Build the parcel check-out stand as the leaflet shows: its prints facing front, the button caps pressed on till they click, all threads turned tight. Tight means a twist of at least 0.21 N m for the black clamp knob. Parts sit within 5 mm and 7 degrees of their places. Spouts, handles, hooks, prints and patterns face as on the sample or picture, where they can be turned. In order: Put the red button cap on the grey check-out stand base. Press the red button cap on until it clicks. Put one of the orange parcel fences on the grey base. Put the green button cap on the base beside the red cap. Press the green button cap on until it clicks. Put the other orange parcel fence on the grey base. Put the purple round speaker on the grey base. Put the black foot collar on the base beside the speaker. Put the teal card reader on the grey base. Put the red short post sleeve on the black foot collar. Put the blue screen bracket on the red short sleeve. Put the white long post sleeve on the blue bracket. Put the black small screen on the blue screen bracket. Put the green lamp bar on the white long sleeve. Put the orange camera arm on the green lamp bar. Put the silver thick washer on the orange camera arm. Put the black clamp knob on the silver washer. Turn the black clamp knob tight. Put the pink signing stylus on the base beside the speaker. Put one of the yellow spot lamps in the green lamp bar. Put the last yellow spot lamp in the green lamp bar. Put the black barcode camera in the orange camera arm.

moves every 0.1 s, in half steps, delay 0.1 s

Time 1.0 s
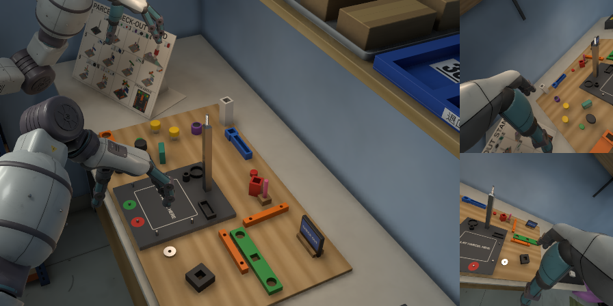C540 R456692441500600500599501515119t521486652i530630654m506630655e407674330 L437678591500600500401500484119t521514652i530370654m506370654e350717603

hold
B501499500
B502496502
B505493504
B507489506
B510485507
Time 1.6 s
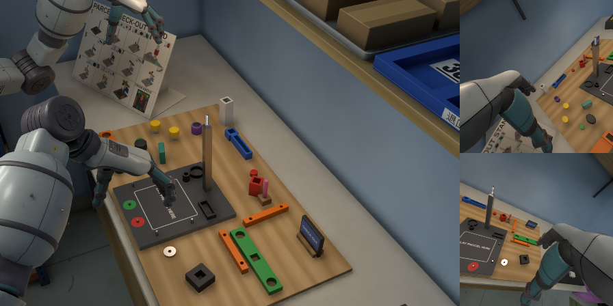C540 R457692440500600500599500515119t521486652i530630654m506630655e409674329 L437678591500600500401500484119t521514652i530370654m506370654e350717602

B512482509
B514479510
B516476512
B518473514
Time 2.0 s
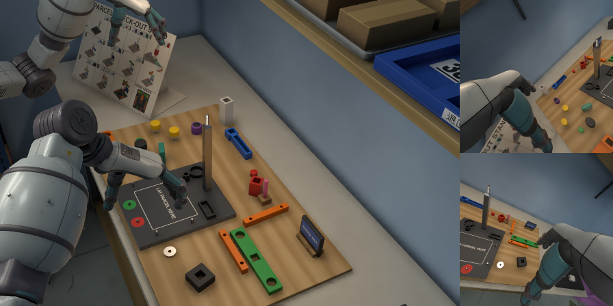C540 R462692438500600500598500518119t521486652i530630654m506630655e418674326 L439678588500600500402500482119t521514652i530370654m506370654e352717597

B519471515
B521468516
B523466517
B524465518
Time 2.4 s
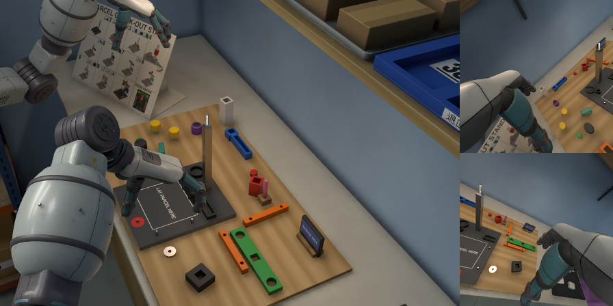C540 R474692435500600499598501522119t521486652i530630654m506630655e433674321 L443678584500600500403500477119t521514652i530370654m506370654e356717589

B524464518
B525462519
B526461520
B526461520
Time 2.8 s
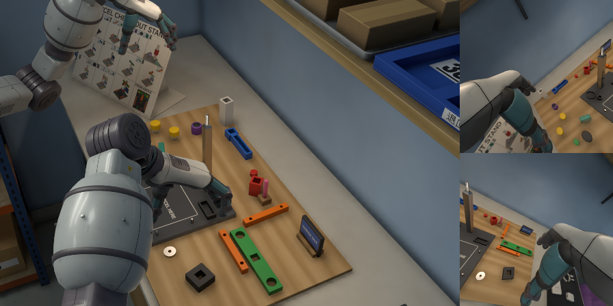C540 R487692432500600499596501528119t521486652i530630654m506630655e453674315 L449678578500600500404500472119t521514652i530370654m506370654e361717579

B526462519
B526462519
B526462519
B525463519
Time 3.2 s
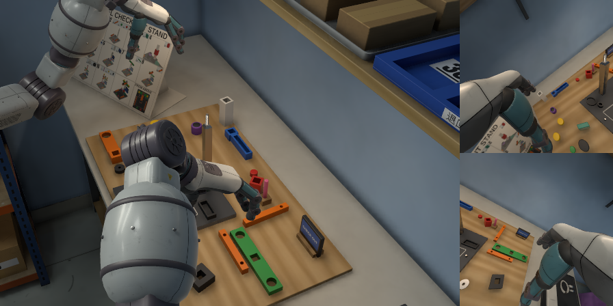C540 R502692429500600500594501533119t521486652i530630654m506630655e475674311 L455678573500600501406500466119t521514652i530370654m506370654e367717569

B523465518
B522467517
B521469516
B520471515
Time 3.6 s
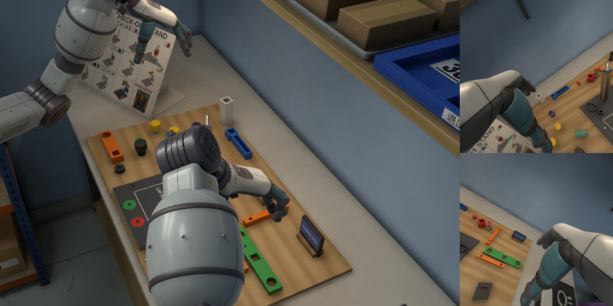C540 R516692427499600500592501538119t521486652i530630654m506630655e494674308 L460678569500600501408500461119t521514652i530370654m506370654e373717559

B518473514
B516475512
B514479510
B512482509
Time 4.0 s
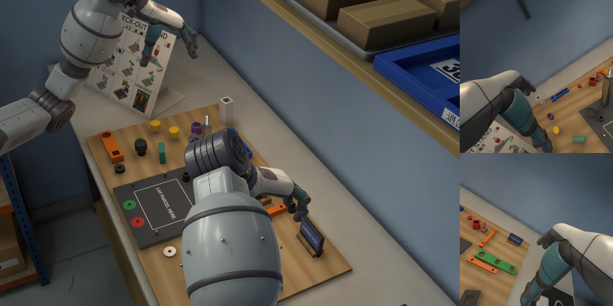C540 R526692427499600499591501542119t521486652i530630654m506630655e510674307 L465678566500600501410500457119t521514652i530370654m506370654e378717553

B509486508
B507489506
B505493503
B503496501
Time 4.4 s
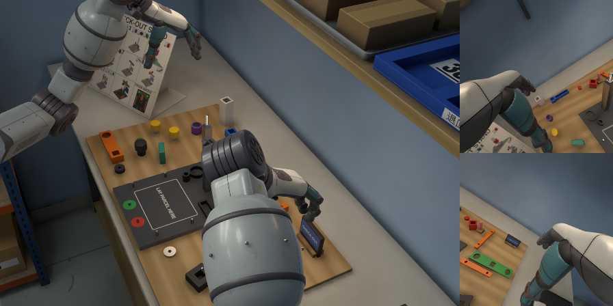C540 R532692427499600500590501544119t521486652i530630654m506630655e518675306 L467678564500600501411500455119t521514652i530370654m506370654e381717549

hold
hold
hold
R500492500e501514508 L500492500e496490502
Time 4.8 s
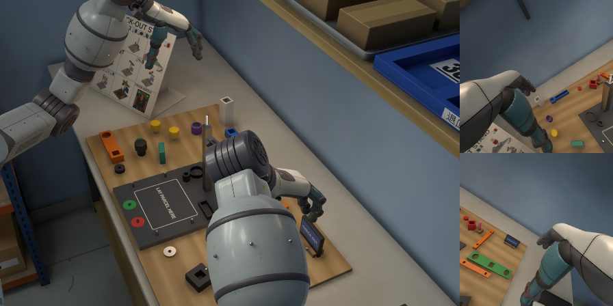C540 R533692426500600500590501544119t521486652i530630654m506630655e520675306 L468678564500600501411500455119t521514652i530370654m506370654e382717548

R500476500e504528521 L500476500e486470504
R500458500501500498500e500526528 L498456499501500498500e479448507
R498446499e498518532 L497444498e481438505
R497440498e497508536 L497440498e485434503
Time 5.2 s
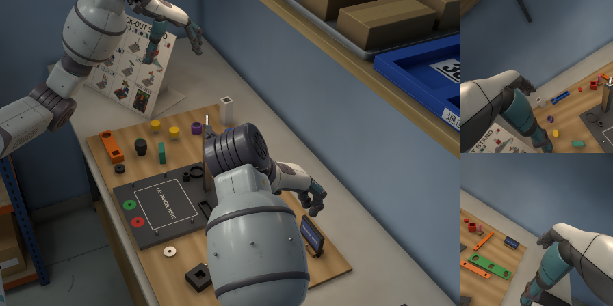C540 R533687427500600500590500544119t521486652i530630654m506630655e520679310 L468673564500600501411501455119t521514652i530370654m506370654e379711549

R498450499e494502531 L497448500e483440502
R502462501e492498527 L502460501e481448498
R502474501e487504523 L504474501e478456495
R503490502499500502500e484516520 L503490502e474468494
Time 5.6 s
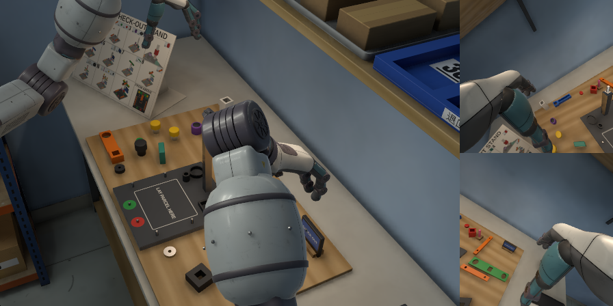C540 R532675426500600500590500544119t521486652i530630654m506630655e519679316 L467661564501600501411501455119t521514652i530370654m506370654e376697550

R502506501e489524517 L502506501499500502500e481488498
Re497518510
hold
hold
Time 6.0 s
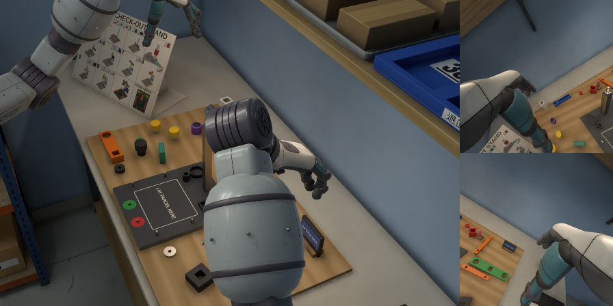C540 R532675426499600500590501544119t521486652i530630654m506630655e516683319 L468661564499600500411500455119t521514652i530370654m506370654e372694549

hold
R499520504t500503501i500497501m500497500e500492487 L511516493501506498500t500497501i500503501m500503500e485498503
R498544512t500506501i500493501m500493500e497486472 L524536489501514498500t500494501i500507501m500507500e468494505
R499570517t500510501i500490501m500490500e495484465 L539558483500522500500t500490501i500510501m500510500e459492506
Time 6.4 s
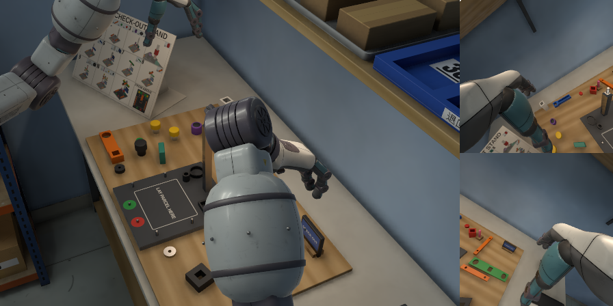C540 R532676427500600500590500545119t521487652i530629654m506630654e516682318 L469662563500600501410501457119t521513652i530371654m506370654e371693549

R499586520501500498500t500511501i500490500m500489500e491504473 L549570480500526497500t500489501i500510500m500511500e474508500
R500602523501500498500t500511500i500490500m500489500e488534486 L556584478500530497500t500489500i500510500m500511500e497534490
R500604526t500511500i500490500m500489500e488550496 L560586476500530497500t500489500i500510500m500511500
R500602526501500498500t500510500i500490500m500489500e486550499 L561584474500528497500t500490500i500510500m500511500
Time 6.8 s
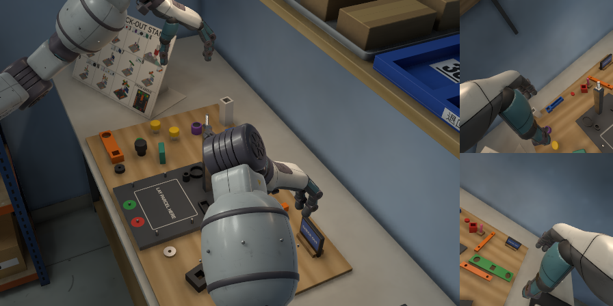C540 R532691430500600499590500544100t522498653i530617655m506619654e515684313 L477674560501600501404501471100t522502654i530383655m506381654e367695549

R499604524t500510500i500489500m500489500e484550500 L558584475500528497500t500490500i500511500m500511500
R497602523502498497500t500511500i500489500m500489500e484548500 L556582475500528497500t500489500i500511500m500511500
R497602523t500510500i500489500m500489500e482556503 L556584475500526497500t500490500i500511500m500511500
R499604524t500509500i500496500m500495500e477566510 L557584476500524497500t500491500i500511500m500511500
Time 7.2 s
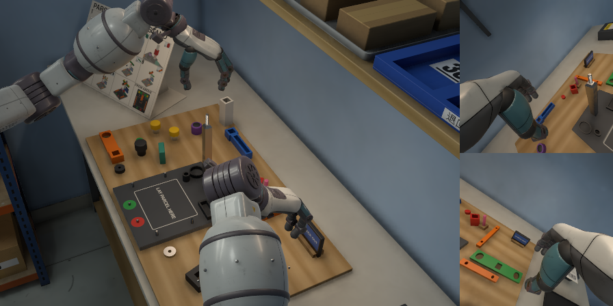C540 R532713436501600500589499545074t522510654i530604655m506605654e512694314 L490692555502600501400502492074t522490654i530396655m506395654e372704545

R500600526501500498500t500502500i500496500m500495500 L560582476500524497500t500491500i500511500m500512500
R498600522500500497500t500502500 L557586476500526497500t500491500i500506500m500505500
R499590520i500497500m500499500 L556584475500526497500t500492500i500505500m500505500
R499570517t500511499i500492499m500496499 L556582475501526498500t500495499i500506499m500503499
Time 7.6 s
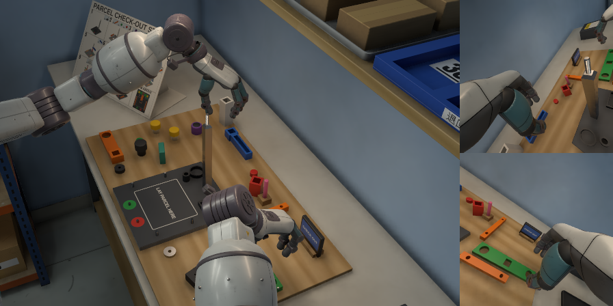C540 R532735441502600500589498545057t522519654i530597655m506596655e507707316 L502710549503600500401503512048t522478654i530409655m506409655e379712540

R498548512501500498500t500502500i500499500m500499500 L558580475501528498500t500501500i500502500m500501500
R499524504i500501500e497506498 L558582475500528497500t500499500m500501500
L557582476500528497500i500498500
Rm500501500 L554580477500528497500
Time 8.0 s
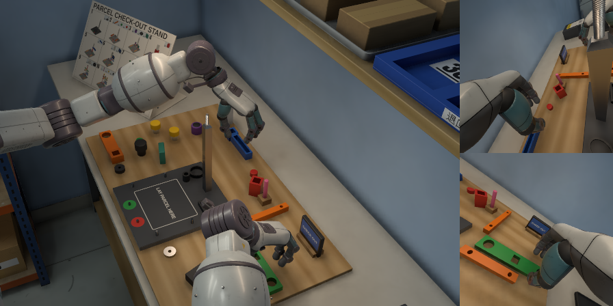C540 R532749444503600500589497545050t522523653i530593655m506594654e505712317 L516731544504600499406504534040t522473653i530413655m506412654e389717534

L550572479500528497500
L539558483501522498500
L527538488501514498500
L512518494
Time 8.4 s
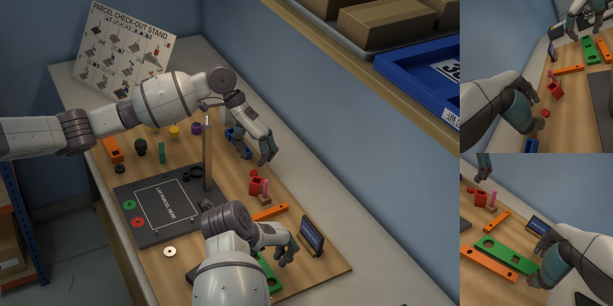C540 R532749444503600500589497545053t521522653i530594655m506595654e505712317 L527746539505600498415505552039t522472653i530413654m506412654e400720528

L502506497500502500500
hold
hold
R500516500
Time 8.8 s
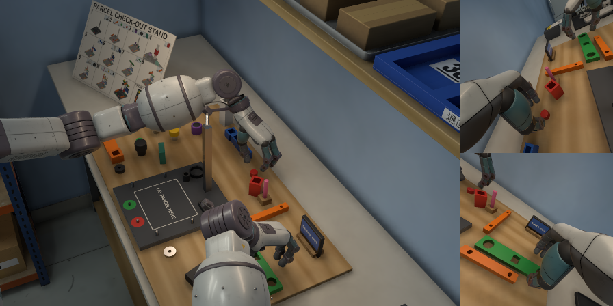C540 R531749444503600500589497545053t521522653i530594655m506595654e505712317 L529749538505600498416505555039t522472653i530413654m506412654e402720527

R499532502t500503500i500498500m500498500
R499538502t500502500i500499500m499500500
R500530500501500498500t500509499i500495500m500498500
R500518500t500501500i500498500
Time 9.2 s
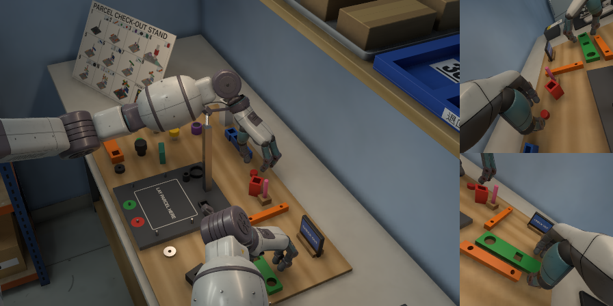C540 R531755444503600500589497545050t522523654i530593655m506594654e504714317 L529749538505600498416505555039t522472653i530413654m506412654e402720527

Rt500503500i500497500
Rt500498500i501500500m500498500
Rt500501500i500498500
Rt500504500i500495500m500495500
hold
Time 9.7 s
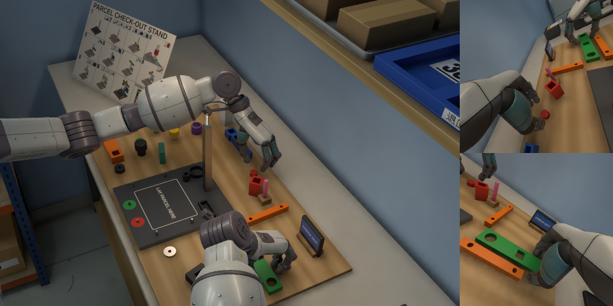C540 R531757444504600501589496545044t521526653i530590655m506591654e503715316 L529749538505600498416505555039t522472653i530413654m506412654e402720527

Rt500504500i500494500m500495500
Rt500504500i500494500m500495500
Rt500499500i500499500m500495500
Rm500495500
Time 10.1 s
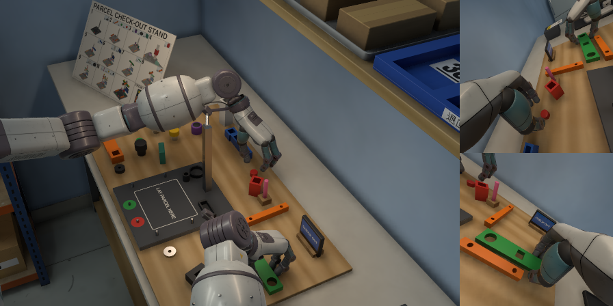C540 R531757444504600501589496545035t522529654i530584655m506586654e503715316 L529749538505600498416505555039t522472653i530413654m506412654e402720527

Rt501511498i500492498m500498499
Rt502524494i500485496m500496498
Rt503533490i499480494m500493497
Rt502530491
Ri499479494m500491497
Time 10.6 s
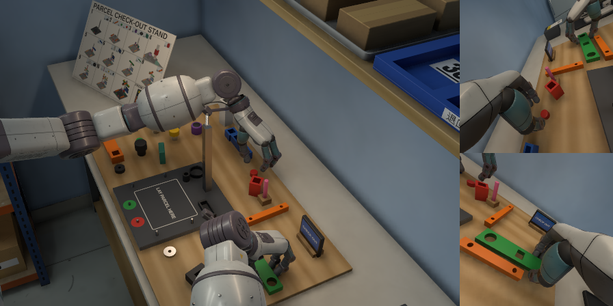C540 R531757444504600501589496545032t522531653i530583655m506584654e503715316 L529749538505600498416505555039t522472653i530413654m506412654e402720527

Rt503529491
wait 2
R517498501
R533496503
R542498505
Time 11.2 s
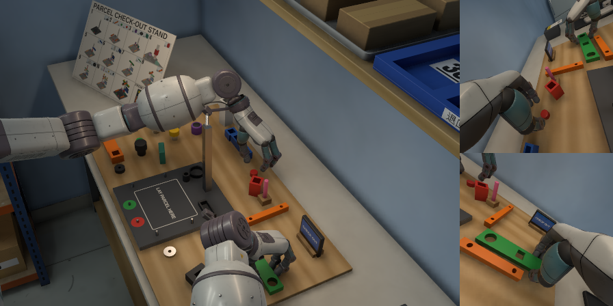C540 R533757444504600501589496545032t521531653i529583655m505584654e503715316 L529749538505600498416505555039t522472653i530413654m506412654e402720527

R536502506e508488503
R522502502
hold
hold
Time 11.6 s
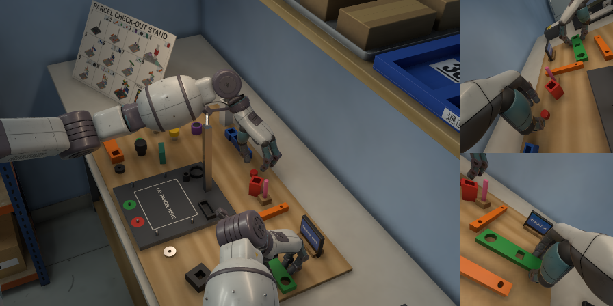C540 R540757445503600501589497545032t521531653i529583655m505584654e505713317 L529749539505600498416505555039t522472653i530413654m506412654e402720527

hold
Rt502522494i500484496m501493498 L497516498
Rt501508499i500495499m500498500 L494532495t500498500i500501500m500501500
Rt500499500i500501500m500501500 L491538493t500495500i500504500m500505500
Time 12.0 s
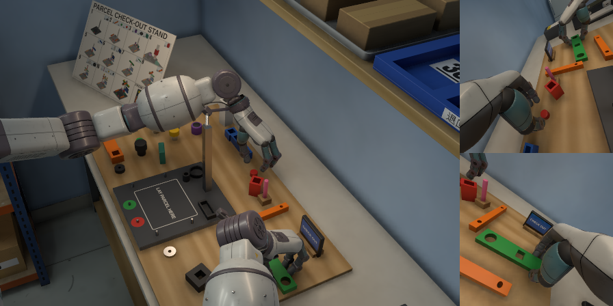C540 R540757445504600501589496545032t521531653i529583655m505584654e504713317 L528750538505600498416505555039t522472653i530413654m506412654e402720526

L495528493498498499500t500495500
Ri500501500m500501500 L497518495t500495500i500504500m500505500
Rt500500499i500501500m500501500 Lt500495500i500504500m500505500
Rt500498500i500503500m500503500 Li500504500m500505500
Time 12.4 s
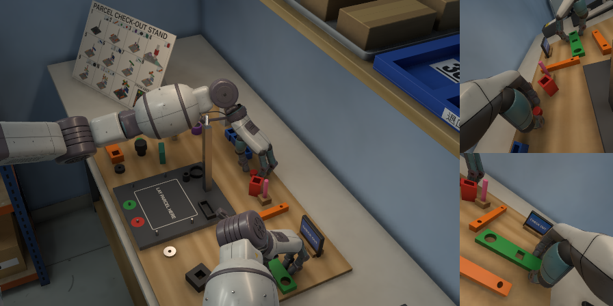C540 R540757445504600501589496545036t521529653i529585655m505586655e504713317 L527756537505600498416505554030t522467653i530416654m506417654e399724525

Rt500494500i500508500m500507500 Lt500496500i500504500m500505500
Rt501493500i500508499m500507500 Lt499495500i500504500m500505500
R500496500t501502500i500497499m500497500 Lt499495500i500504500m500505500
R500478500t500506500 Lt500494500i500505500m500505500
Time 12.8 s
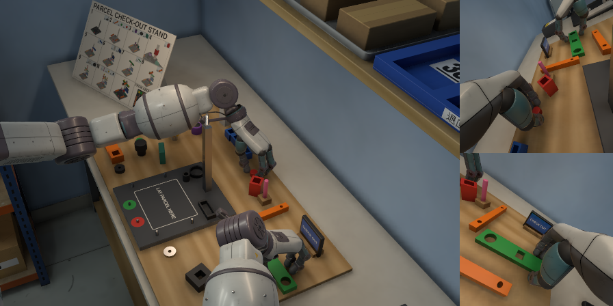C540 R540757445504600501589496545047t521524653i530592655m505592655e504713317 L527756537505600498416505554020t522463654i530421654m506423654e399724525

R496456505t500506500i500495500 Lt500499499i500505500m499500500
R475446519t500501500i500501500m500499500 Li500505500
R448450533t500503500i500499500m500499500 Lt500494498i500501499m500502499
R424470544t500500501i500499500m500499500e505504548 Lt501489498i500503499m501504499
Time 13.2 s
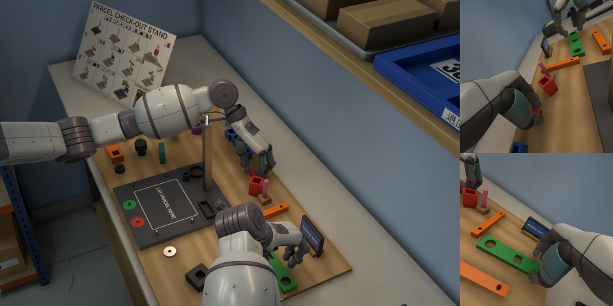C540 R539750446504600501589496545037t521529653i530586654m505586655e506711319 L527756537505600498416505554016t522461654i530425655m506425655e399724525

R413492548t500501500i501500500e502512552 Li500502499
R414510547500500500500t500505499i500497500m500497499e495524555 Li500504499
R424516541501500498500t500502500i500499500m500499500e490528551 Lt500491498i500506498m500505498
R441516532e492522539 Lt500490497
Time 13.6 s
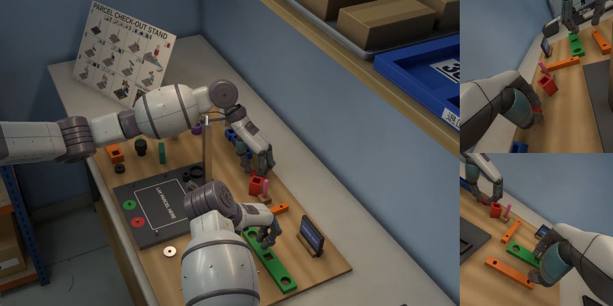C540 R521746456504600501589496545035t521531653i530586654m505585654e506714330 L527756537505600498416505554014t522459653i530424655m506425655e399724525

R461510523501502498500
R481504511t500499500
R495502503
hold
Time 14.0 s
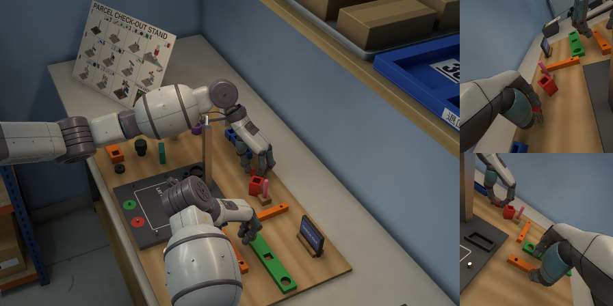C540 R512748461505600502589494544033t521532654i530585654m505584654e504718336 L527756537505600498416505554013t522459653i530425654m506426655e399724525

hold
L492480501
L479460501
R500498500 L448452502
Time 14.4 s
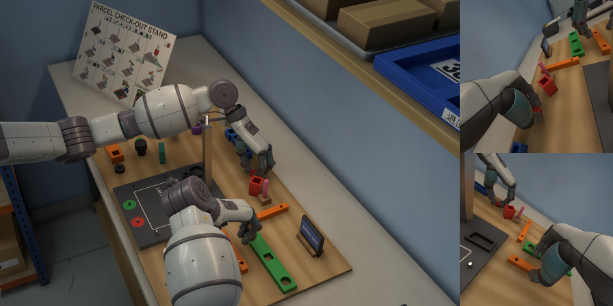C540 R511748461505600502589494544033t521531653i530585654m505584654e504718336 L526755537505600498416505554013t522459653i530425654m506426655e399723526

L416460500
L396466502500502500500
L391468503t501488497i499507498m500505498
L389472501
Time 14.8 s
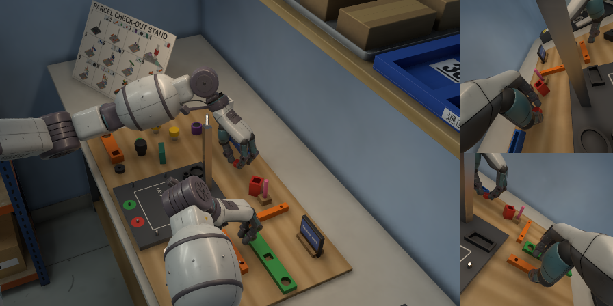C540 R511748461505600502589494544033t521531653i530585654m505584654e504718336 L511746537505600499416505554013t522459653i530425654m506426655e384724531

L390476500498504503500m501506498
L392480488498508503500
L395484475497510500500
L405492453497510500500
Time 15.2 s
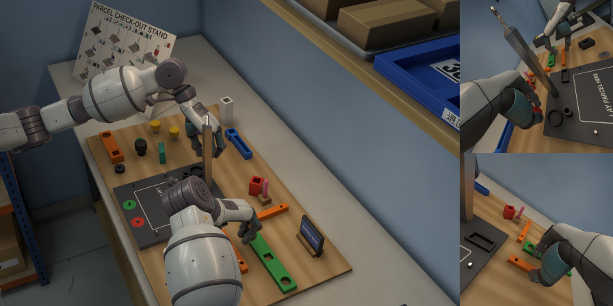C540 R512748462505600502589494544033t521531653i530585654m505584654e504718336 L488740536505600498418505557013t522459654i529425655m506426655e362723536

L417496431499508502500
L428500414499508502500
L435502408499508502500
L441506404498508503500
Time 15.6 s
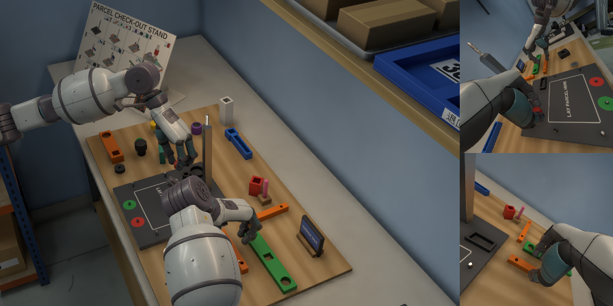C540 R511748462505600502589494544033t521531653i530585654m505584654e504718336 L470739522506600498421506562013t522459654i529425655m506426655e343722536

L443508404498508503500
L443512404497508500500
L443514404497510500500
L448516405497514500500
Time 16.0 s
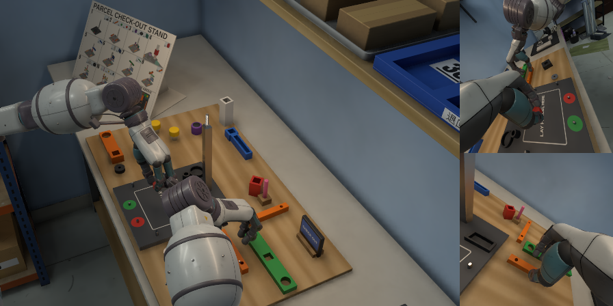C540 R512748461505600502589494544033t521531653i530585654m505584654e504718336 L457740502505600498425505566013t522459654i529425655m506426655e331721535

L455520415499516502500
L471530444499514502500
L487534474497510500500
L496524492
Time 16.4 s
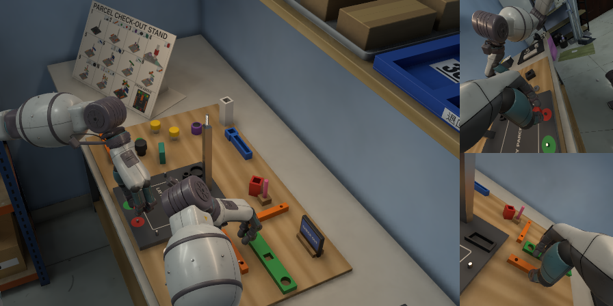C540 R511748461505600502589494544033t521531653i530585654m505584654e504718336 L448745485504600497432505573013t522459654i529425655m506426655e325723532

hold
hold
hold
L500502500
L500506500
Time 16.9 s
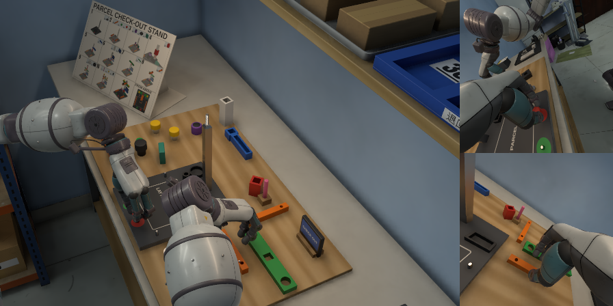C540 R511748461505600502589494544033t521531653i530585654m505584654e504718337 L447748484504600496434506574013t522459654i529425655m506426655e325724531

L500510500
L500512500
L500512500t499488497m500506497
L500512500
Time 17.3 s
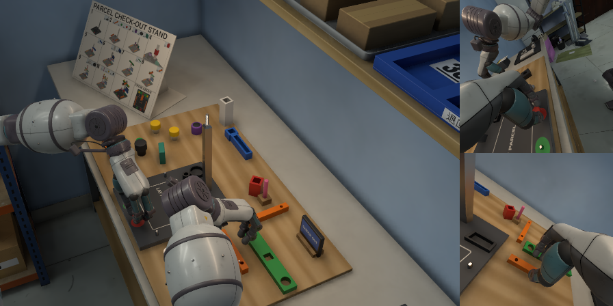C540 R511748462505600502589494544033t521531653i530585654m505584654e504718336 L447750484504600496433506574013t522459654i529425655m506426655e324724531

L500512500
L500508500
L500504500
hold
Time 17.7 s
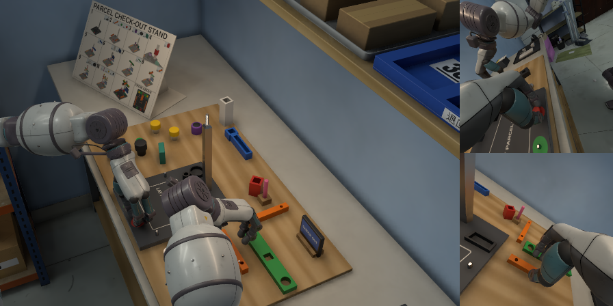C540 R511748461505600502589494544033t521531653i530585654m505584654e504718336 L447752484504600496434506575013t522459654i529426654m505426654e324725530

hold
Lt500494498i500503499m500503499
Lt501500500i500501500m500501500
Lt500501500i500499500m500499500
hold
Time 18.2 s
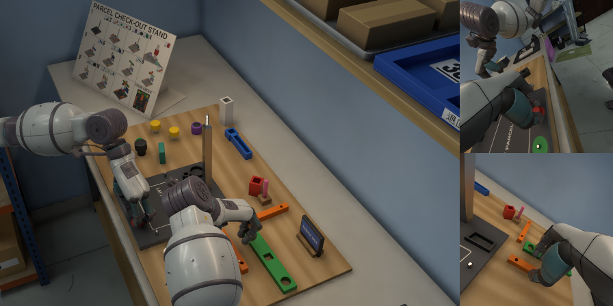C540 R511748461505600502589494544033t521531653i530585654m505584654e504718336 L447752484504600496434506574015t522460654i530425655m505426655e324725530

Lt499501500i500499500m500499500
Li500499500m500499500
Lt500505500i500495500m500495500
Lt500509499i500490499m500490499
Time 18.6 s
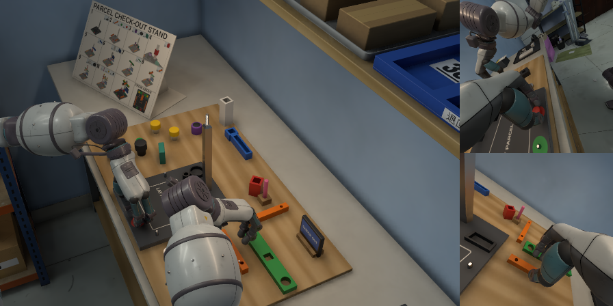C540 R511748461505600502589494544033t521531653i530585654m505584654e504718336 L447752484504600496434506574018t522462654i530423655m505424655e324725530

Lt500509499i500488499m501489499
Li500494500m500493500
Lt500502500
hold
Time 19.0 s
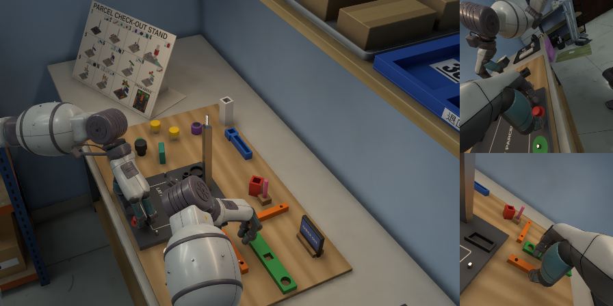C540 R511748461505600502589494544033t521531653i530585654m505584654e504718336 L447752484504600496434506574037t522471653i530412654m506413654e324725530

L502490497i500501500
L508472493
L518470484
L530486472
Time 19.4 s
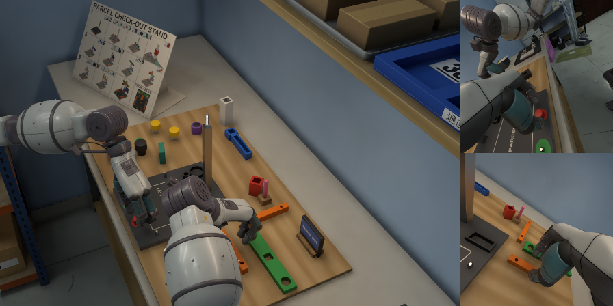C540 R511748462505600502589494544033t521531653i530585654m505584654e504718337 L448748483504600496434506574037t522471653i530413654m505413654e325725531

L528498474
L516500487
hold
hold
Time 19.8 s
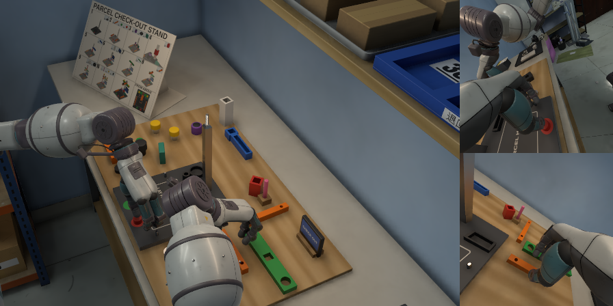C540 R512748461505600502589494544033t521531653i530585654m505584654e504718337 L453747478504600496433506574037t522471653i530414654m505413654e333728530

hold
hold
L500504500
L500508500
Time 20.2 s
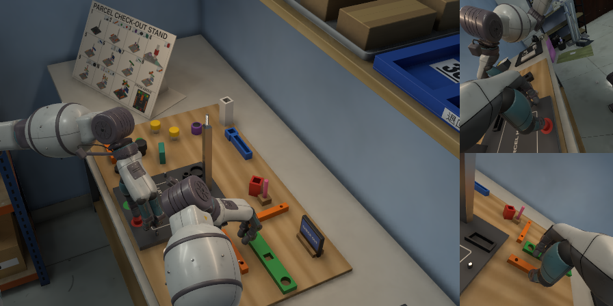C540 R511748462505600502589494544033t521531653i530585654m505584654e504718337 L453748478504600496433506574037t522471653i530414654m505413654e332728530

L500510500
L500512500
L500516500
L502518501t499500500
